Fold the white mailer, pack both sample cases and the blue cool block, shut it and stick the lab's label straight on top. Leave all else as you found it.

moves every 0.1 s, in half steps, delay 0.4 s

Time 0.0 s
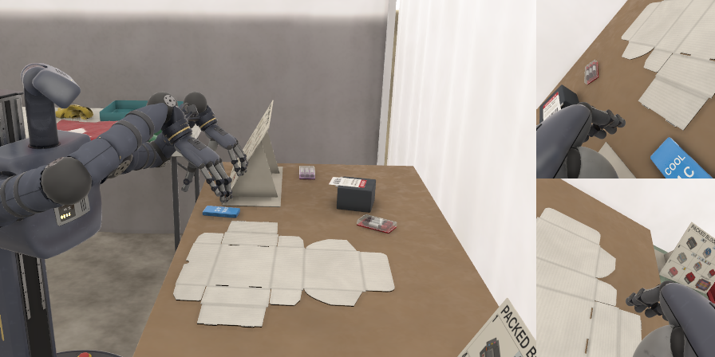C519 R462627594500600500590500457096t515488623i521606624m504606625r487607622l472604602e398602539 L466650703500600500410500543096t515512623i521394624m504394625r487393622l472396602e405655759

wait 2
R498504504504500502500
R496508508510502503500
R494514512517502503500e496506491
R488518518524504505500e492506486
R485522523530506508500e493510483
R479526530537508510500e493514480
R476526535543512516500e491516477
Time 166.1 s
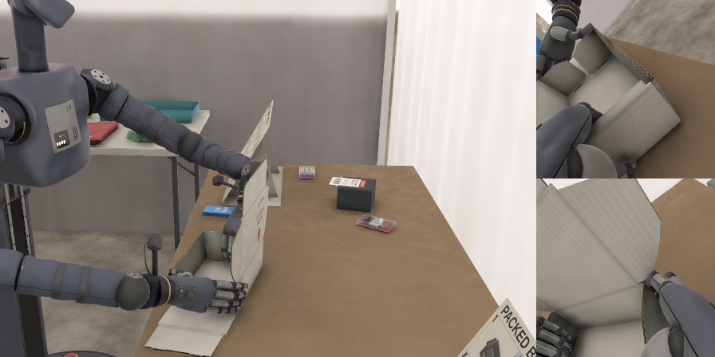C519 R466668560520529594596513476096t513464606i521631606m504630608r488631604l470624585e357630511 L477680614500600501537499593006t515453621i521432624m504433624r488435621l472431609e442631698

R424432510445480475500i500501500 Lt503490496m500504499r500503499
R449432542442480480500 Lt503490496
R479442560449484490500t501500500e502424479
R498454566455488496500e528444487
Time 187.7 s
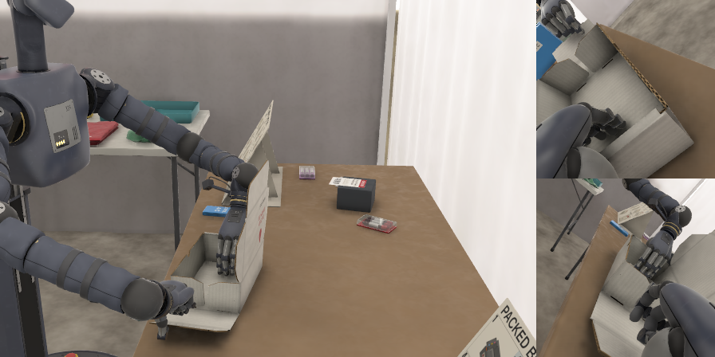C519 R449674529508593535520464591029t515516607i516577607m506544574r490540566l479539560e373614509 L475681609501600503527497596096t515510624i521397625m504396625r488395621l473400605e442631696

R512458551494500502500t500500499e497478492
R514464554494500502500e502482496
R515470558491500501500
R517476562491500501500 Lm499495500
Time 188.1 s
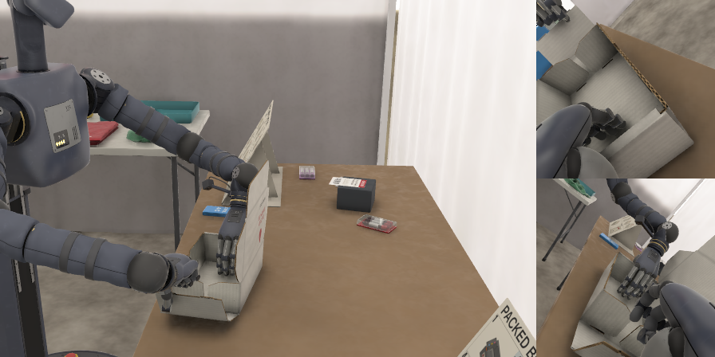C519 R450662537508592537520462590029t516516607i516577607m506544574r490540566l479539560e370610506 L475681609501600503527497596096t515510624i521397625m504396625r488395621l473400605e442631696

R517482564490500503500
R517486564490500503500 Lm499495501
R518494566490500503500
R518502566490500503500e531490512
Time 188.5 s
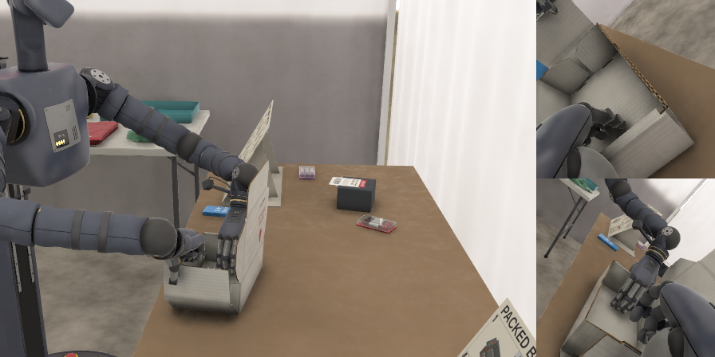C519 R453654549507595531520468592029t516516607i516577607m506544574r490540566l479539560e371606505 L475681609501600503527497596096t515510624i521397625m504397625r488395621l473400605e442631696

R517508564490500503500e535488514
R516512560490500503500
R513514549 Lm499495500
R509510530496500501500t499500500
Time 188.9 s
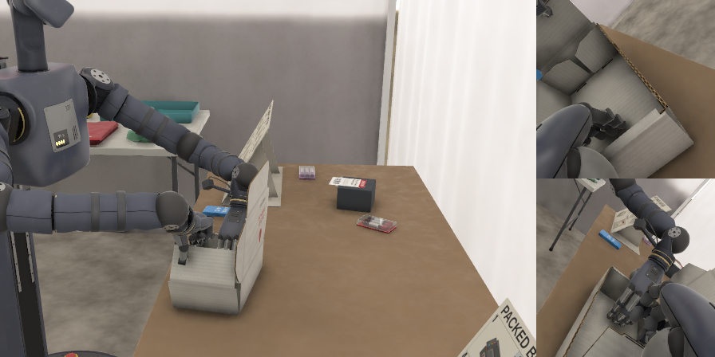C519 R456652563505597524521476595029t516517607i516577607m506544574r490540566l479539560e376604507 L475681609501600502527497596096t515510624i521397625m504396626r488395621l473400605e442631696

R497500482 Lm499495499
R486486436
R481486408
R479492406498500501500e459488478
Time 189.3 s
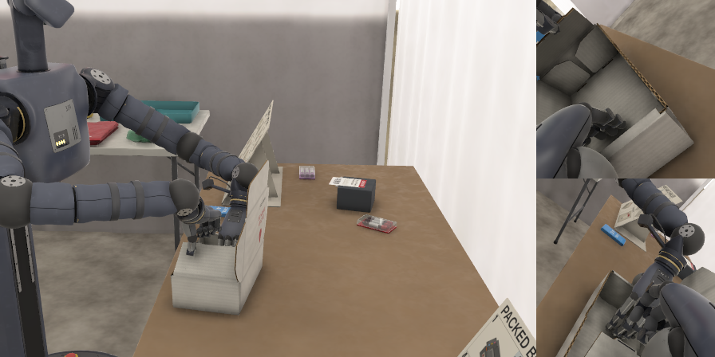C519 R459654574504598518521482596029t516516607i516577607m506544574r490540566l479539560e383603511 L475681609501600502527497596096t515510624i521397625m504396626r488395621l473400605e442631697

R481498408e467486482
R483496408496500501500e468484483
R480482404492500503500t501500500
R479462402491500504500
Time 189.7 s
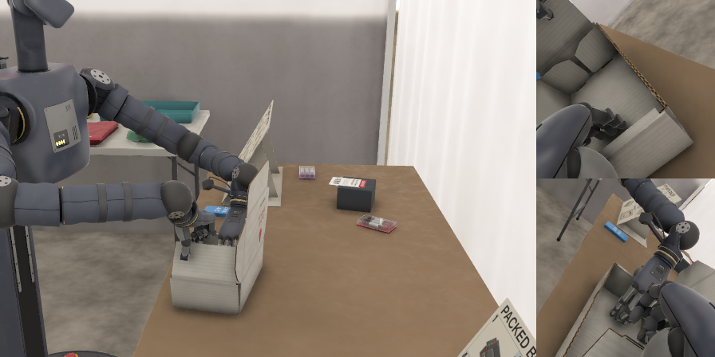C519 R456652561504599516521483596029t515516607i516577607m506544574r490540566l479539560e378602508 L475681609501600503527497596096t515510624i521397625m504396625r488395621l473400605e442631696

R483458418491500501500 Lm499498501
R488466442494500502500
R495482469 Lm500499501
R499496488498500501500
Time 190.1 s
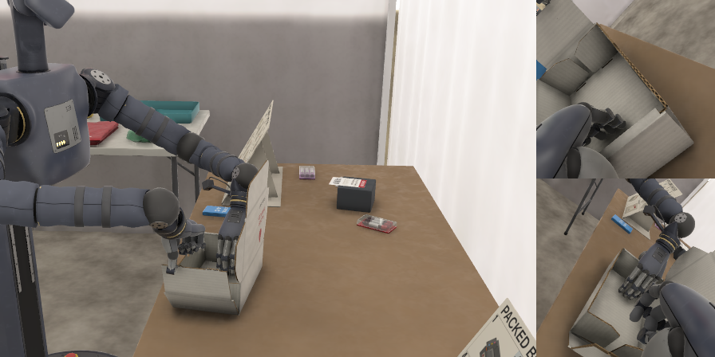C519 R451649541503599512521487597029t516516607i516577607m506544574r490540566l479539560e371599504 L475681609501600503527497596096t515510624i521397625m504394624r488395621l473400605e442631696

Lm500500501
hold
hold
Rt500499504i500503506m500500504r500500501 Lm500501501
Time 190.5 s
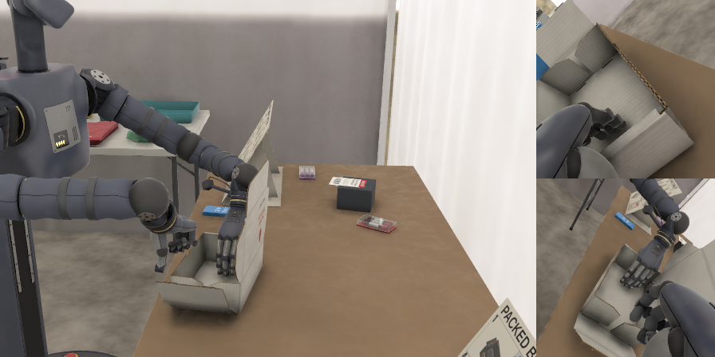C519 R449643530502600509522491597029t516516607i516577607m506544574r490540566l479539560e368595502 L475681609501600503527497596096t515510624i521397625m504394625r488395621l473400605e442631696

Rt503491512i500512514m499503520r500499514l500499504
Rt499482516i502522516m498525542r499511539l501501526
Rt496477512i504524510m498548544r496546553l497524546 Lm500501501
Rt498481505i505514503m499557529r498564540l492558539 Lm500502501
Rt500489500m500540509r499554516l491560518
Rt501495499i502501500m500520500r501523501l497538499
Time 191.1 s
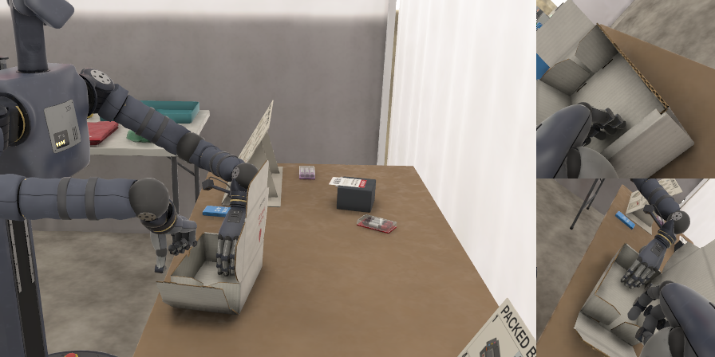C519 R449643530502600509522491597039t518511615i516586618m506544588r490538574l479538562e368595502 L475681609501600502527497596096t515510624i521397625m504395625r488395621l473400605e442631696

Rr500510498l500515495 Lm500502501
Rl501507496
R504502495500502500500t500503501i500493501m500495500r500499499l500497501 Lm500503501
R509508469496510501500t500511501i500485501m500487500r500489500l500490505
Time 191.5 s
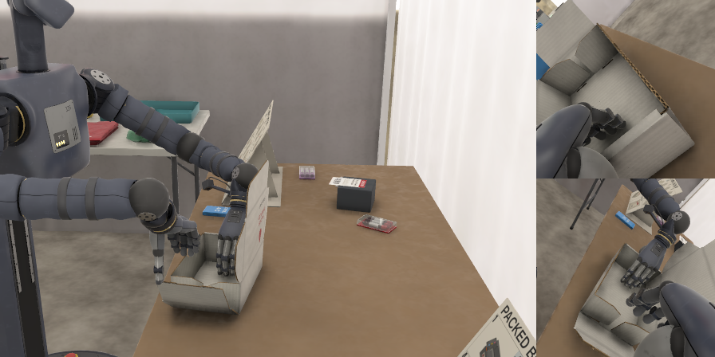C519 R449643531502600509522491597096t516489623i521605624m504602626r487601623l471594607e368595502 L475681609501600502527497596096t515510624i521397625m504395625r488395621l473400605e442631696

R517516441491518504500i500486500m500487500r500488500l500489505
R523530429489520505500t500513500i500489500m500487500r500489500l500488502e516496506
R526546437490514503500t499511500i500488500m500488500r500489500l500489501
R519564469493502500500t499513500i500488500m500488500r500488500l500496500 Lm500503501
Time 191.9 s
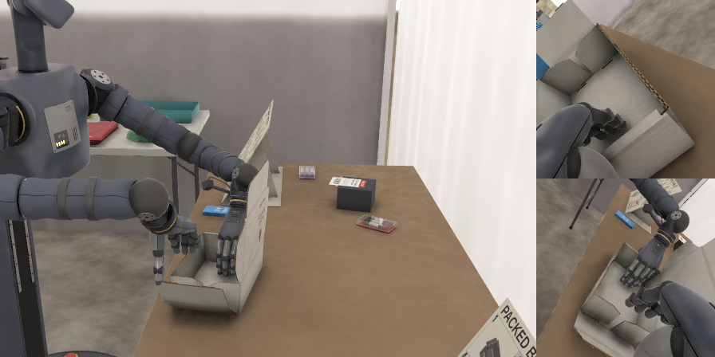C519 R449643530502600509522491597096t515488623i521604625m504605625r487605622l472600605e368595502 L475681609501600502527497596096t515510624i521397625m504395625r488395621l472400605e442631696

R512574503496490501500t500513500i500495500m500489500r500488500l500497500
R513560528498484501500i500496500m500495500r500495500
R513538542500486500500t500503500m500499501r500496500 Lm500504502
R513506549500488500500i500498500m500501501
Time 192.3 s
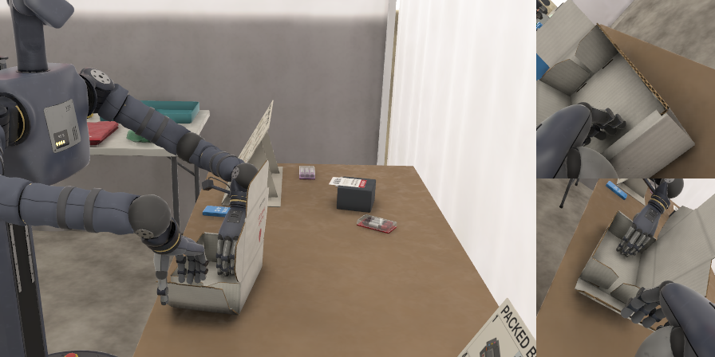C519 R454650516500600501534499594065t515505624i521583625m504586625r488588622l472582609e371595503 L474681608501600502527497596096t515510624i521397625m504395625r488395621l472400605e442631696

R515478551498490501500t500507499i500495499m500499500
R515466551498492501500t501515498i500492499m500498500e515480504 Lm501503501
R516468553500494500500t500501500i500501500m500503500
R515474556500494500500t500495501m500505501
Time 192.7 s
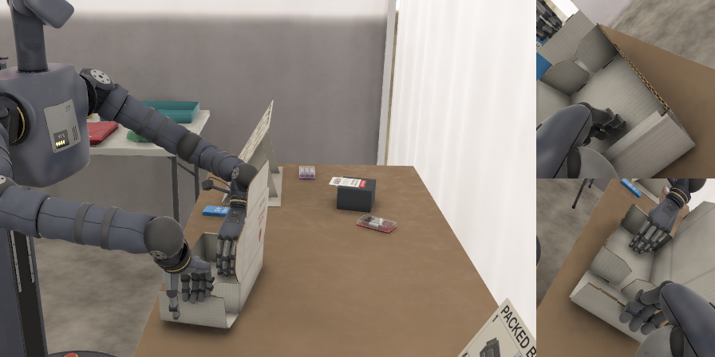C519 R456660520500600500526499596047t515515624i521578625m504576625r488580622l472580610e377601507 L474681608501600502527497596096t515510624i521397625m504396625r488395621l472400605e442631696

R516478557500492500500i500505501m500506501
R516484557500492500500 Lm500503501
R516490557500494500500
R516500557500494500500
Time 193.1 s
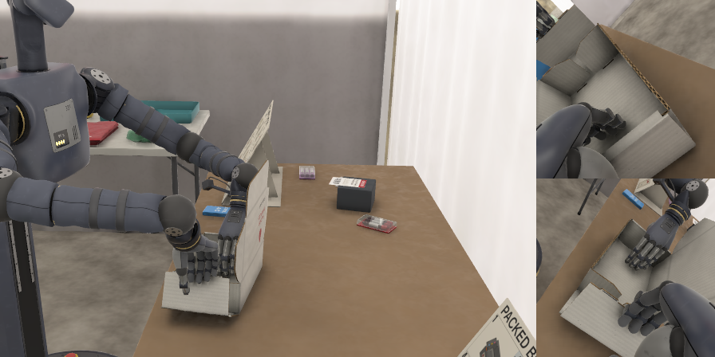C519 R458655531500600500521500598033t515525623i521572625m504573625r488578622l472580610e380598508 L475681608501600502527497596096t515510624i521397625m504396626r488395621l472400605e442631696

R516514557500492500500e527502517
R516528550500492500500
R514536544500494500500
R512536533501494502500m500500501 L501512504507500500500
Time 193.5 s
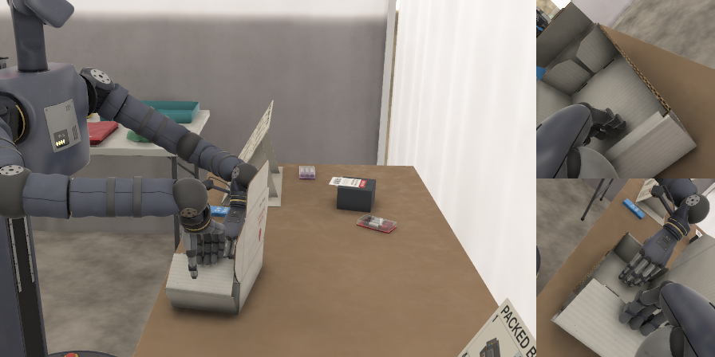C519 R462651545500600500515500599046t515517625i521577626m504579625r488578622l472580610e384598510 L474681609501600502527497596096t515510624i521397625m504397625r488395621l472400605e442631696

R508530521 Lm499502501
R504518509500498500500
Rm501500500
hold
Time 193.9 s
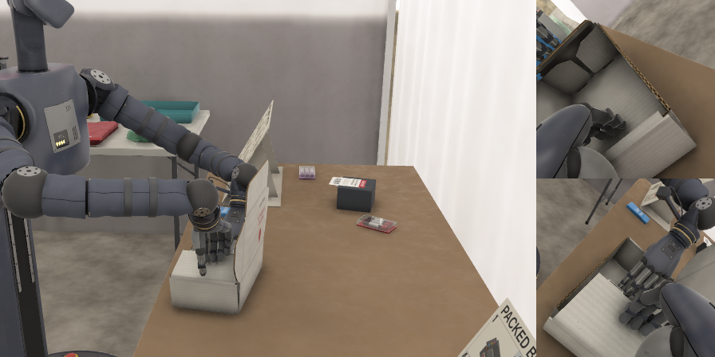C519 R465656556500600500510500600046t515517625i521577626m504579625r488578622l472580610e389600514 L474681609501600502527497596096t515510624i521397625m504397625r488395621l472400604e442631696

R502502499m500499500
R500504500
R500514500
R499526498
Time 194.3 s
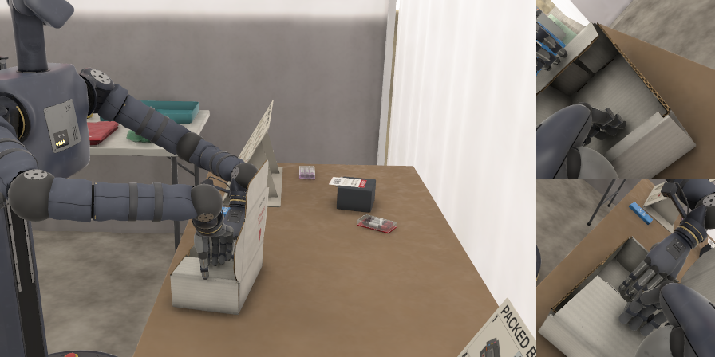C519 R465659558500600500508500600047t515516625i521577626m504578626r488578622l472580610e391602516 L474681609501600503527497596096t515510624i521397625m504396625r488395621l472400604e442631696

R499538496
R498546494
R500548493
R499548491e502514506
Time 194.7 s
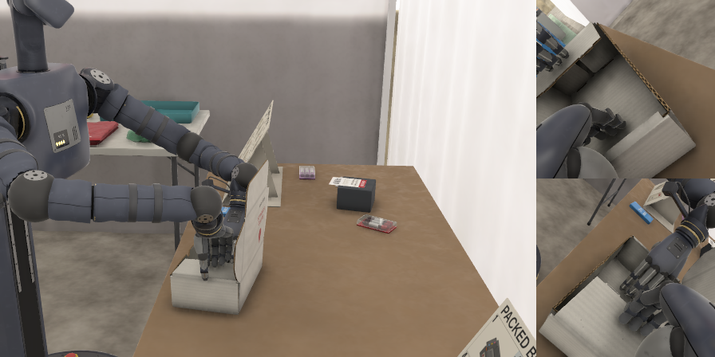C519 R465660558500600500508500600046t515516625i521577626m504577626r488578622l472580610e391602516 L474681609501600503528497596096t515510624i521397625m504396625r488395621l472400604e442631696

R500548490
R500548490
R499540491
R500528493i500498500
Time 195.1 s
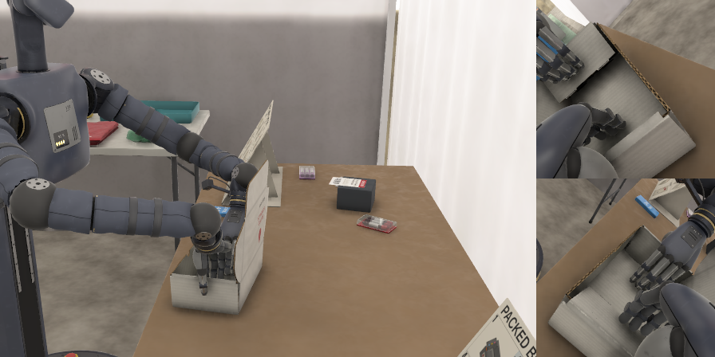C519 R465669557500600501508499600046t515516625i521577626m504577626r488578622l472580610e391606517 L474681609501600503528497596096t515510624i521397625m504396625r488395621l472400604e442631696

hold
Ri500497499m500499499
Ri500496499
hold
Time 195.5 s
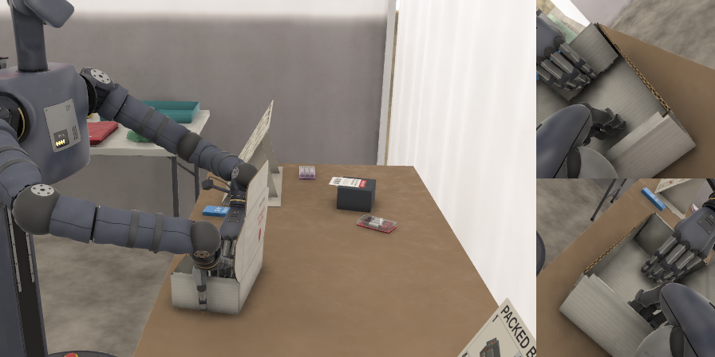C519 R464678555500600501508499600047t515516625i521579626m504578626r488578622l472580610e391610518 L474681609501600503528497596096t515510624i521397625m504396625r488395621l472400604e442631696

R500504497t500505500i500499500m500499500r500495500l500497500
R497506500i500500501m500500501
R495508504t500505499r500495500l500497500
Rt500505500r500494500l500497500
Ri500499500r500499500l500497500
Rt500503500m500500499l500496500
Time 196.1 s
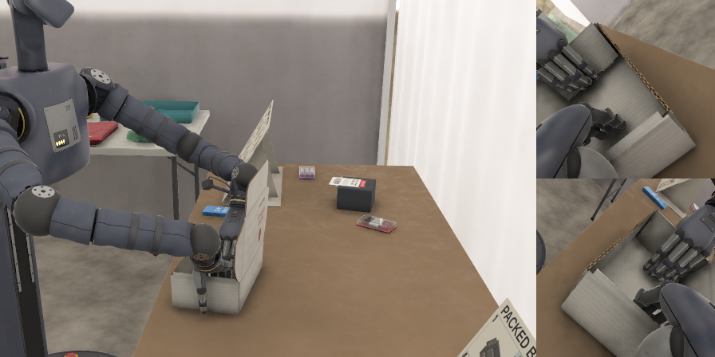C519 R464679555500600501508499600046t515517625i521579625m504578625r488577622l472580610e391611519 L474681609501600503528497596096t515510624i521397625m504396625r488395621l472400604e442631696

R499502496t500504500r500501499l500496500
Rt500504500l500496500
Rl500496500
Rt500504500i500500499l500495500
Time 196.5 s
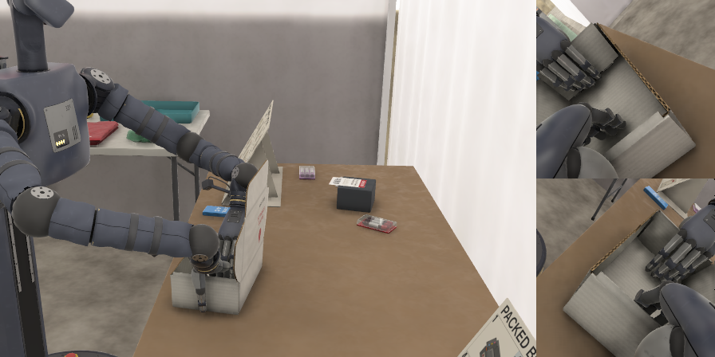C519 R464679556500600500508500600041t515524624i521580626m504578626r487573622l472575610e391611519 L474681609501600503528497596096t515510624i521397625m504396625r488395621l472400604e442631696

Rt500504500r501500500l500495500
R500500497l500494500
Rt499503500l500499500
Rt499503500
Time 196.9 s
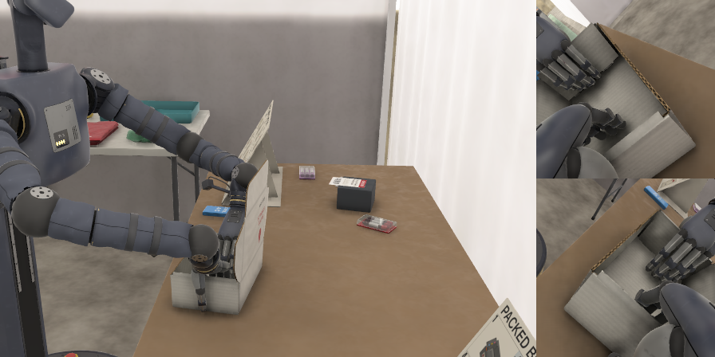C519 R463680556500600500508500600037t515528625i521581626m504579625r487575621l472571610e391611518 L474681609501600503528497596096t515510624i521397625m504396625r488395621l472400604e442631696

R501502494t500504500
Rt500504500
Rt500505498i500496500m500498500l501509499
Rt502517493i500488499m500494499r500497500
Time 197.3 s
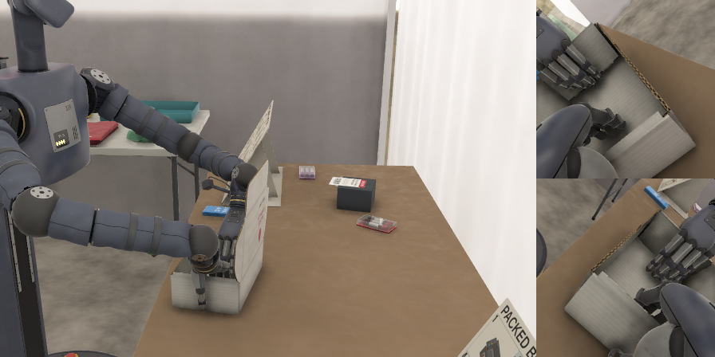C519 R463680556500600500508500600033t515532625i521581625m504579625r488575621l472567610e391611518 L474681609501600503528497596096t515510624i521397625m504396625r488395621l472400604e442631696

R500500497t503528487i500482498m500490498r500495499
Rt504529486i500481497m500490498r500494499 Lm499503500
Rt503524489i499484497r500495499l500498500
Rt503523489i499484497m501492498r500495499 Lm498502501
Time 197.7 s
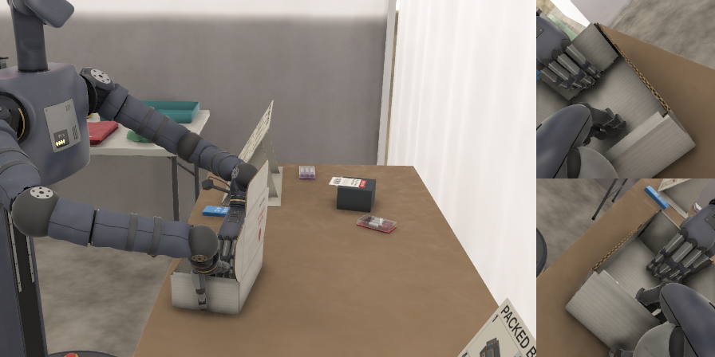C519 R463680555500600500508500600030t515535624i521581625m504579625r488576621l472572609e391611518 L474681609501600503528497596096t515510624i521397625m504396625r488395621l472400604e442631696

Rt503523489i499484497l500497500
Rt504524488m500493498r500496500l500498500
Rt504525488i500485496m500493498l500498500
Ri500485496r500496500l500498500 Lt499500500m499501501
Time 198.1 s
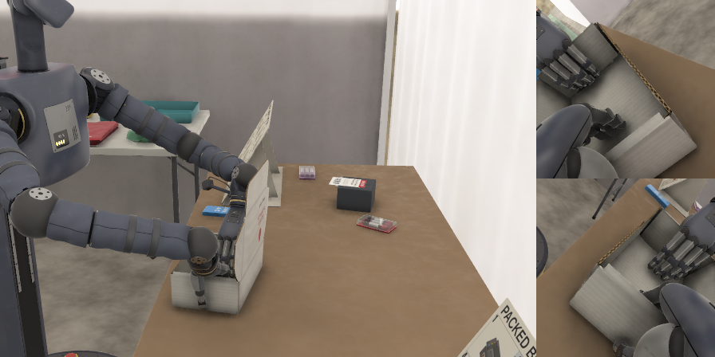C519 R463680554500600500508500600017t515542622i521575625m504573625r488571621l473575609e390611518 L474681608501600503528497596096t515510624i521397625m504397624r488395621l472400604e442631696

Ri499485496r500498500l500498500
Ri499485496m500494498r500499500l500498500 Lm498500501
Rm500493498 L500506503
Ri500485496r500498499 L500478503t500499500
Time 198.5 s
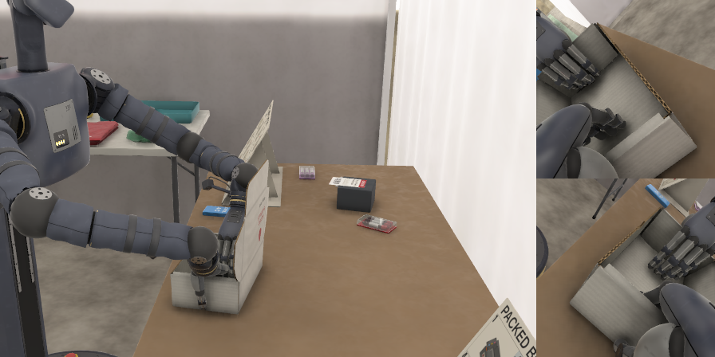C519 R463680554500600500508500600014t515543622i521573625m504571624r488568621l473573609e390611518 L474681609501600503528497596096t515510624i521397625m504397625r488395621l472400604e442631696

L501442502m499499501
Rt503517492m500494498r500496499 L502400499m501499500
Rt502508497i499489498m500496499 L495386496500494500500
L482408481497472500500
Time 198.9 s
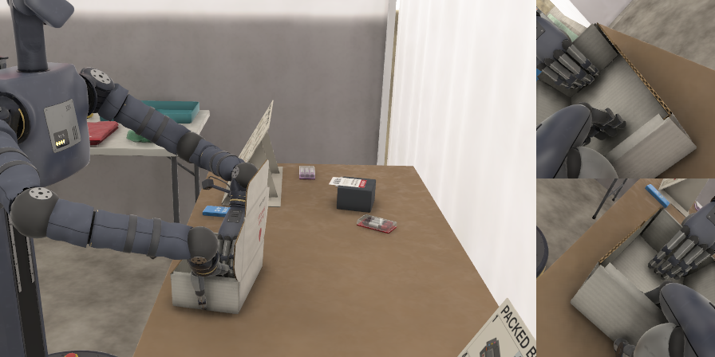C519 R463680554500600500508500600011t515545621i521572625m504570624r488568621l473571609e390611518 L474680609501600504528496596096t514510624i521397625m503398625r488395621l472400604e442631696

Rm500495499l500499500 L468444469494448499500
Rt503511496i500489497 L460460462492436499500
Rr500497499 L459462460490434500500
L458462459491436501500
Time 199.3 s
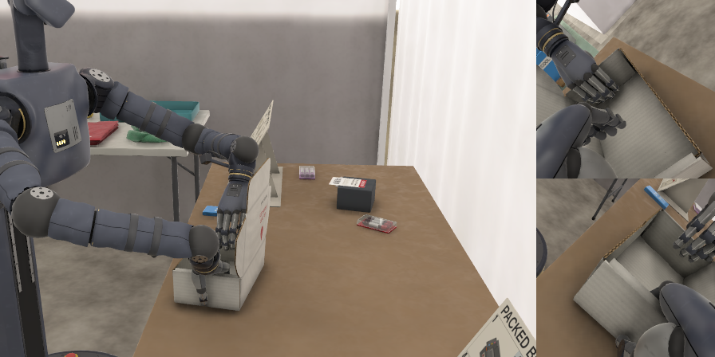C519 R463680555500600500508500600008t515547621i521571625m504569624r488567621l473571609e391611518 L474660608501600504523496597096t515509624i521397625m503397626r488395621l472399604e446624697

Ri499489497r500496499l500499500 L459464460493438500500
Rt502512495m500495498 L467472467494448499500
L476480478494464499500
Rt502514494i500488497l500499500 L489490488497482500500
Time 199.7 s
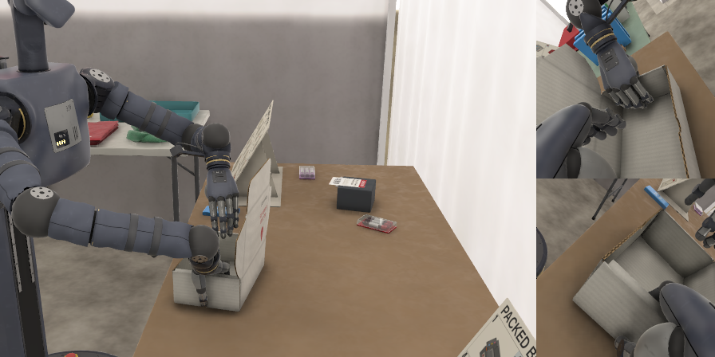C519 R463680555500600500508500600008t515547622i521570625m504568624r488566621l473570609e391611518 L466651600502600499478501598096t515509624i521397625m503397626r488395621l472399604e445625699

Rt502512495i500489497r501498500 L498496497498494501500
hold
Ri500488497 L501500502500500500500
R500500500t502511496
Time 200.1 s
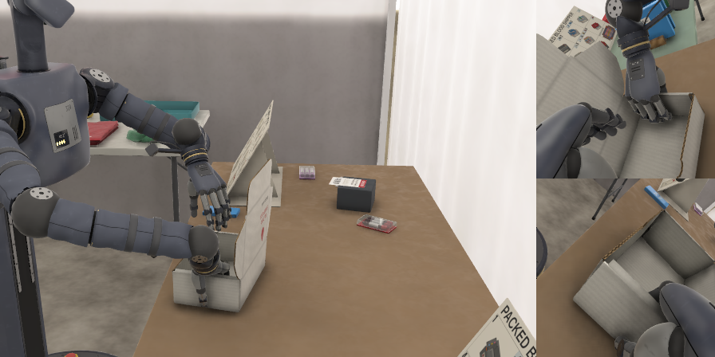C519 R463680555500600500508500600008t515546622i520570625m504568624r487565621l473569609e391611518 L460646594503600495448506585096t515509624i521397625m503397626r488395621l472399604e445627693

L498500501
L498502501
hold
hold
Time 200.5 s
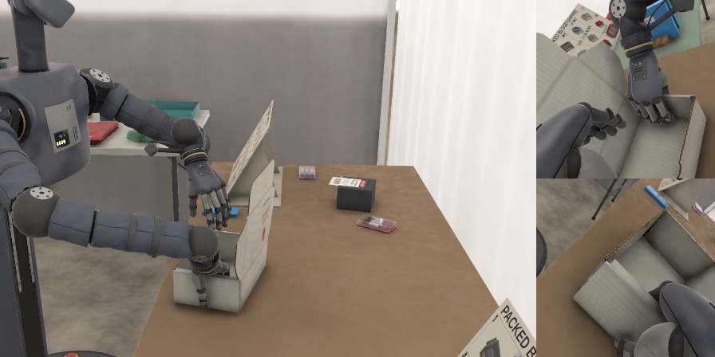C519 R463680555500600500508500600007t515547622i521570625m504568624r488565621l473568609e390611518 L460646594503600495447505584096t514509624i521397625m503397626r488395621l472399604e445627692

Rt501512495i499488497r500497499l500499500 Li500502501
Lt507498501i500498500m501499499
Lt535477501i501490496m501490498r500496499
Lt557447488i503475486m500477496r498485495l497494496
Lt552420468i505467478m500462486r497477490l493486490
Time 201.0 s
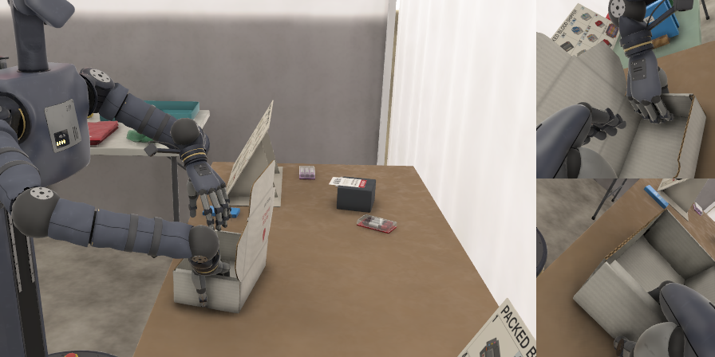C519 R463680555500600500508500600007t515546622i521570625m504567624r488565621l473568609e391611518 L460646594503600495447506584096t514509624i521397625m503397626r488395621l472399604e445627692

Lt515413453i505469476m500463480r496471484l490481484
Lt487436462i503479481m500479486r497476483l491485487
Li501494494m500490491r498490492l494493492
Lt490490495i499501501m500498498r499498497l497497497
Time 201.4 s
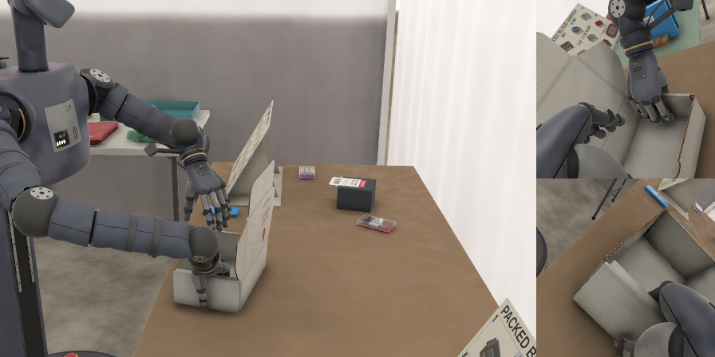C519 R463680555500600500508500600007t515546622i521570625m504567624r488564621l473568609e391611518 L460646594503600495447505584087t549489624i522388622m504386624r487390620l472398604e445627692

Lt494505505i493527521m500523515r500512509
Lt491521512i491559527m500576516r502550517l502520512
Lt481534511i493579520m501600481r506589494l510562510
Lt467542501i497561506m502575456r507583457l516578480
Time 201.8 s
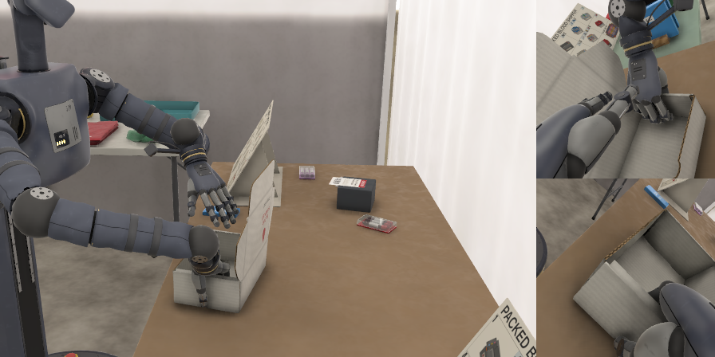C519 R463680555500600500508500600007t515546622i521570625m504567624r488564621l473568609e391611518 L460646594503600495447505584032t564401577i526359600m504351606r483360602l462381590e445627692

Lt464543496m502532458r504547448l513556458
Lt467544495i499511498m501506483l509521465
Lt472541492m500501496l503502486
Lt474540491i499506499m500501498r500500497l501500495
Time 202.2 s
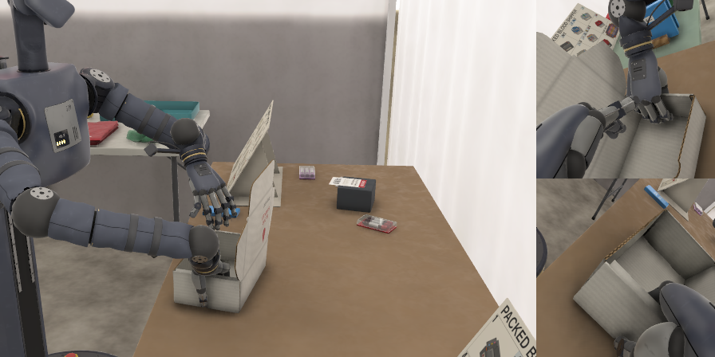C519 R463680555500600500508500600007t515546622i521570625m504567624r488564621l473568609e391611518 L460646594503600495447505584000t558411585i517416629m504424620r486413619l465405603e445627692

L496504484500496500500t474540491i499506498m500501498
L487508455499488498500t486542485i498504499m500501498l500499497
L478512422495478496500t488535494i497501499m500501498
L474516398494470495500t494512497i498502499m500500498e485510397
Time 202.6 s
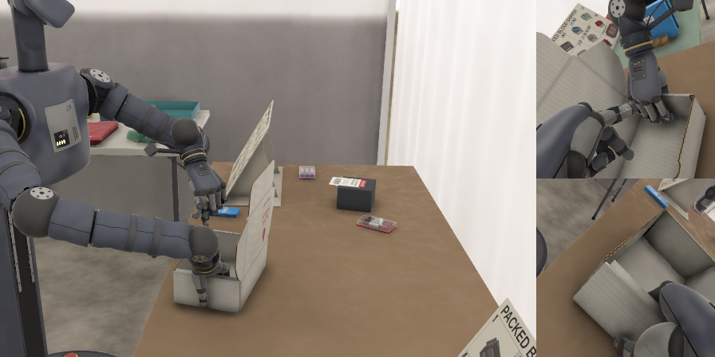C519 R463680555500600500508500600007t515546622i521570625m504567624r488564621l473568609e391611518 L460646594503600495447505584000t552413591i515439628m506456579r490460568l478462564e445627692

L470518386493468493500t496505498i498502499m500500498e476506384
L470520386494468492500i498502499e468498383
L476530416495476494500t498501500i498504499e482484420
L489546464e503478473
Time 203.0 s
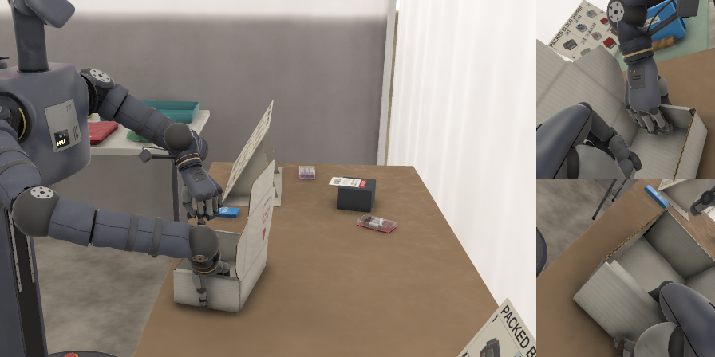C519 R463680555500600500508500600007t515546622i521570625m504567624r488564621l473568609e391611518 L458647587504600495442507581000t529448582i516444627m506457577r490460566l478461560e444629683

L499542496497496500500e511486505
Ri500487496m501496499r500496498 L504520505t499500500i499503499
hold
Lt499500500
